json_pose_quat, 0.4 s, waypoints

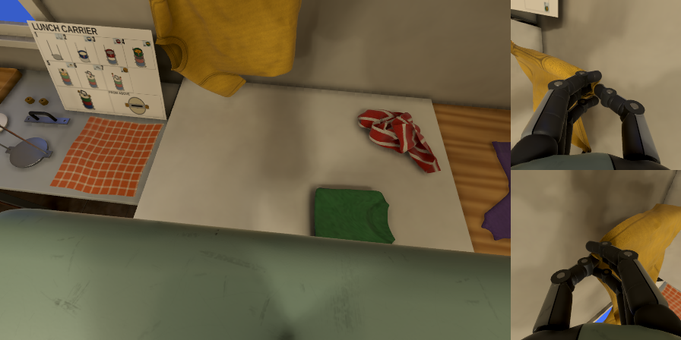R 708 -9 1312, 80 13 -59, -58 -7 -81, 0, tips 0 -3 145, 23 -5 143, 0 13 150, -23 -3 143. L 661 270 1327, 80 12 -58, 58 8 81, 1, tips 0 6 143, 23 -1 143, 0 -13 148, -23 -1 144. Base. Head 6 64. Camera 116 8 1495, 43 4 -90, 10 -100 0
{"right": {"position": [0.708, -0.009, 1.312], "rotation": [0.349, -0.669, 0.587, -0.292], "gripper": 0.000, "thumb": [0.000, -0.003, 0.145], "index": [0.023, -0.005, 0.143], "middle": [0.000, 0.013, 0.150], "ring": [-0.023, -0.003, 0.143]}, "left": {"position": [0.661, 0.270, 1.327], "rotation": [0.296, 0.583, 0.673, 0.347], "gripper": 0.001, "thumb": [0.000, 0.006, 0.143], "index": [0.023, -0.001, 0.143], "middle": [0.000, -0.013, 0.148], "ring": [-0.023, -0.001, 0.144]}, "base": [0.000, 0.000, 0.000], "head": [0.098, 1.122]}

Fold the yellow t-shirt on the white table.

{"right": {"position": [0.738, 0.023, 1.311], "rotation": [0.359, -0.685, 0.569, -0.281], "thumb": [0.000, 0.010, 0.137], "middle": [0.000, -0.007, 0.143], "ring": [-0.023, -0.004, 0.143]}, "left": {"position": [0.674, 0.298, 1.326], "rotation": [0.289, 0.564, 0.687, 0.355], "gripper": 0.000, "thumb": [0.000, -0.004, 0.138], "middle": [0.000, 0.001, 0.143]}}
